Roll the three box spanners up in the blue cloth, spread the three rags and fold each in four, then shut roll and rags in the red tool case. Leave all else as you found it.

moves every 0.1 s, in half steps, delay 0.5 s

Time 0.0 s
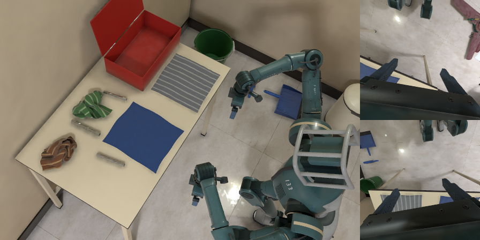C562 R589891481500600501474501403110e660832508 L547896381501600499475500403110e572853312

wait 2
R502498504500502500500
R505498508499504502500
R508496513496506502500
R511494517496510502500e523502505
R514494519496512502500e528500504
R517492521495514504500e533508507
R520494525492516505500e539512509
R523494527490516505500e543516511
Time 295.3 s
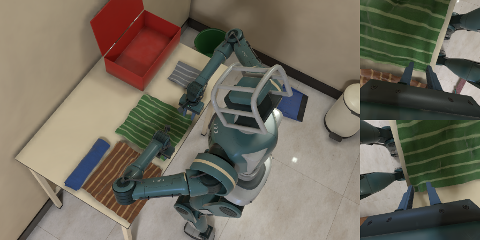C562 R540933489495599491413500549033e588858549 L511935435505599509587500451032e476855367

hold
hold
R500498500
hold
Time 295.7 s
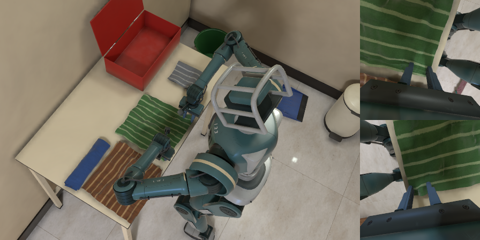C562 R541938490495599491413500549033e588860549 L511939435505599509587500451032e477858367

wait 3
R500504500 L500504500
R500506500 L500506500
R500506500 L500506500
R498506499 L500506500
R498506499
R500506500
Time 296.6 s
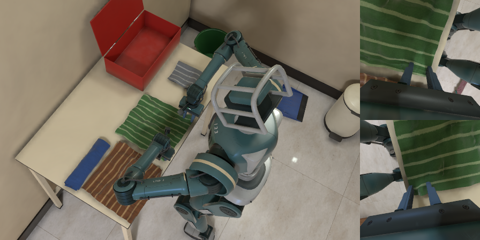C562 R540938490495599491413500549033e588860549 L511939435505599509587500451032e477858367

R500506500498500499497
R499506502498500499494 L497506501500500500494
R496506502 L496506502
R495506504500500500494 L493506503500500500494
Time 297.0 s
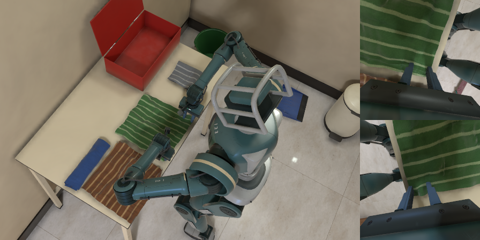C562 R540939490495600491413500549033e588861548 L511939435505599509587500451032e477858367

R495506504 L493506503
R495504504500500500494 L493506503500500500495
R494504506 L492506505
R495506504500500500495 L492504505499500502494
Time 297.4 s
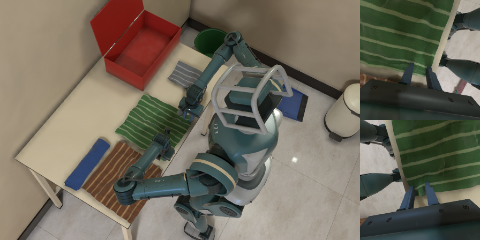C562 R540939490495599491413500549027e588861548 L511939435505599509587500451027e477858367

R492506505 L493506503
R492504505500500500495 L493506503500500500495
R492504505500500500495 L491506503500500500495
R495506504
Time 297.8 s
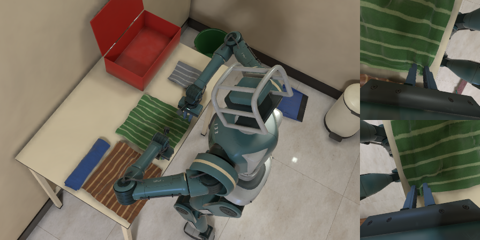C562 R539939490495599491413500549015e588861548 L510939436506599509587500451016e477858368

hold
L497506501
hold
hold
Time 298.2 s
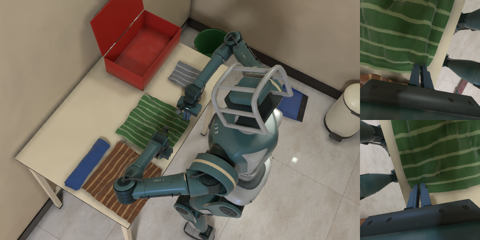C562 R538939491494599491413499549003e587861548 L509939437505599509587500451002e477858368

hold
R514498493 L514498490
R531490482499502497500 L529492481500498500500
R539488477 L537492476
R540492479500500500500 L540494476
R541496477 L541496477
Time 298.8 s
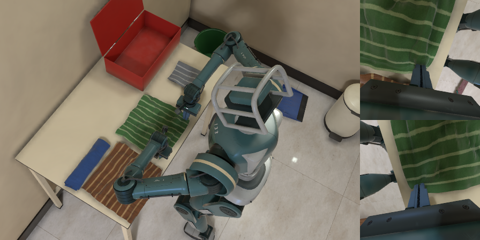C562 R537939491494599491413500549003e587861548 L508939437505599509587500451002e477858368

R541498477 L541498477
R541498477 L540498479
R539496477 L540498476
R539496477 L541498477
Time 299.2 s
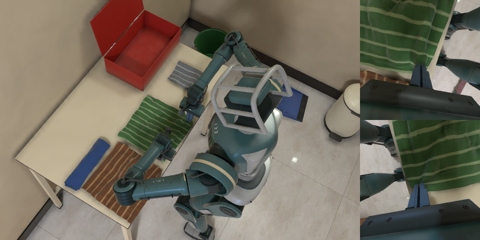C562 R542938488495599491413501550003e589861549 L513938434505599509587500451002e477858366

R540498479e504506501 L541498477e501508506
R536496481 L536496481
R528490483 L527492484
R515482491 L514484490
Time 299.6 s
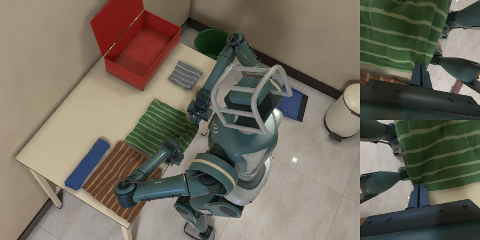C562 R552937483495599491413500550003e592863549 L522937428505599509587500451002e478860365

R500476500 L499476497
R486470507 L486470507
R478468512499500497500 L478466512499500497500
R471468515497500493500 L471466515497500493500
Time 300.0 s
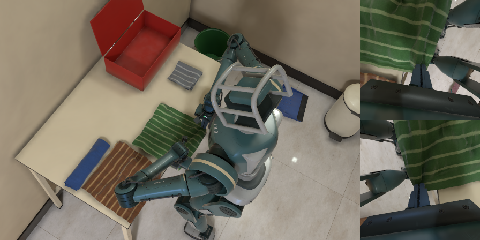C562 R560936478495599491413500550003e593864549 L531936424505599509587500451002e478863366

R470472516495500492500 L469470515495500492500
R467476517497500491500 L467474517494500491500
R467480517495500490500 L469478518495500490500
R465484518493500488500 L466484519493500488500
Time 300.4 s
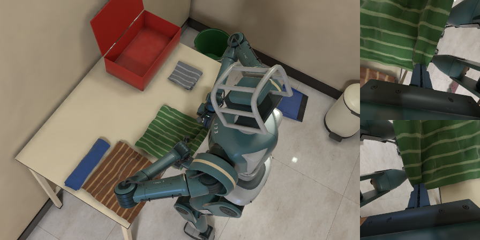C562 R561931477495599491413500549003e593863549 L531931423505599509587500451002e478860365

R464490519493500486500 L464488519492500487500
R464494519493498486500 L464492519493500486500
R464496519493500486500e479490496 L464496519493500486500e498490511
R464500519493500486500 L464500519493500486500
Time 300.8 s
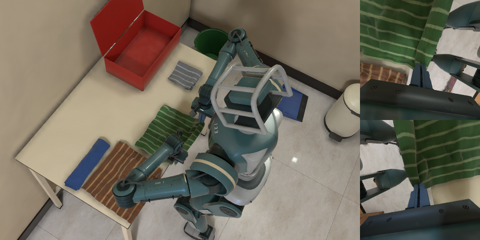C562 R554924481501599488413507550003e591857550 L525925426510599506587494451002e477854363

R462506521493500488500 L462504521493500488500
R464510519495500490500 L464510519493500488500
R464512519495500490500 L464512519495500490500
R464514519495500490500 L464514519495500490500
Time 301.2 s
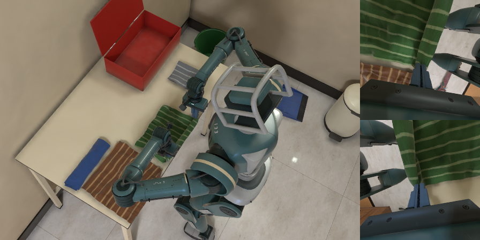C562 R546921485511598482414518548003e588855550 L517922431521598501586482452002e476851363

R462516518494500491500 L464514519494500491500
R464518519495500492500 L465516520494500494500
R464518519499500494500 L464518519496500495500
R464520519498500496500 L464520519499500494500
